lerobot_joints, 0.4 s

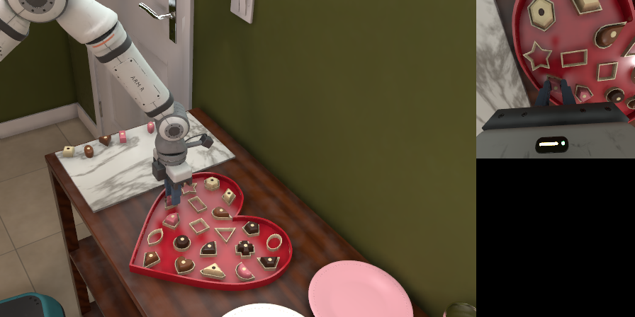R joints 11 40 109 0 31 -18, 563 -97 812, 1 0 -100, 13 -99 0, 21. Torso joints 482. Base. Camera 270 -938 1657, 38 68 -63, 90 -43 8
{"j1.pos": 10.9, "j2.pos": 40.3, "j3.pos": 108.7, "j4.pos": -0.2, "j5.pos": 30.6, "j6.pos": -18.2, "grip.pos": 19, "t1.pos": 482.3, "forward.pos": 0.0, "left.pos": 0.0, "turn_left.pos": 0.0}

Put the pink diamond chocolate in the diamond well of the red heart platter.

{"j1.pos": 10.9, "j2.pos": 40.3, "j3.pos": 108.9, "j4.pos": -0.2, "j5.pos": 30.4, "j6.pos": -18.2, "grip.pos": 33, "t1.pos": 482.3, "forward.pos": -0.1, "left.pos": 0.0, "turn_left.pos": 0.0}
